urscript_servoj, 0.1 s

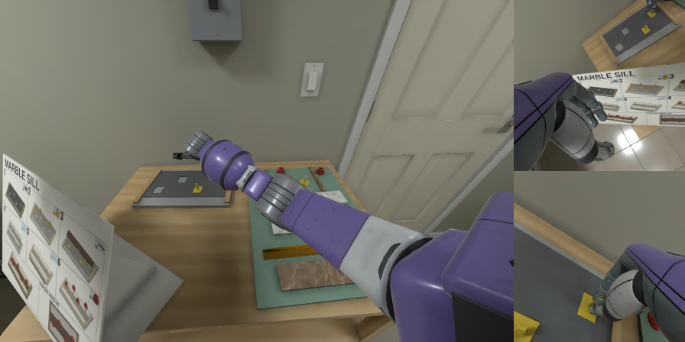R joints 89 11 -37 51 2 -81 57, 722 -224 40, 1 -7 -100, 78 -63 5, 0, tips 14 41 125, 16 56 126, 7 45 63, -10 43 55. L joints 147 30 -75 38 87 -116 -17, 559 292 423, -37 21 -91, -79 44 42, 30, tips 15 -24 125, 23 -69 125, 6 -69 125, -10 -40 66. Torso joints 391. Base. Head -33 36. Camera 172 -48 466, 67 -44 -59, -55 -83 0
servoj([1.5609, 0.1955, -0.6399, 0.8830, 0.0383, -1.4149, 0.9964]) # right
rq_move(255) # right
set_thumb([0.014, 0.041, 0.125]) # right
set_index([0.016, 0.056, 0.126]) # right
set_middle([0.007, 0.045, 0.063]) # right
set_ring([-0.010, 0.043, 0.055]) # right
servoj([2.5724, 0.5153, -1.3143, 0.6673, 1.5247, -2.0166, -0.3014]) # left
rq_move(176) # left
set_thumb([0.015, -0.024, 0.125]) # left
set_index([0.023, -0.069, 0.125]) # left
set_middle([0.006, -0.069, 0.125]) # left
set_ring([-0.010, -0.040, 0.066]) # left
set_torso([0.391])
set_base([0.000, 0.000, 0.0000])
set_head([-0.5836, 0.6328])

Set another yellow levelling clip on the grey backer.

servoj([1.5594, 0.1959, -0.6399, 0.8844, 0.0378, -1.4133, 0.9984]) # right
set_thumb([0.015, 0.039, 0.125]) # right
set_index([0.016, 0.058, 0.126]) # right
set_middle([0.007, 0.044, 0.063]) # right
set_ring([-0.010, 0.043, 0.056]) # right
set_middle([0.006, -0.069, 0.126]) # left
set_base([0.000, 0.000, -0.0002])
set_head([-0.5819, 0.6330])
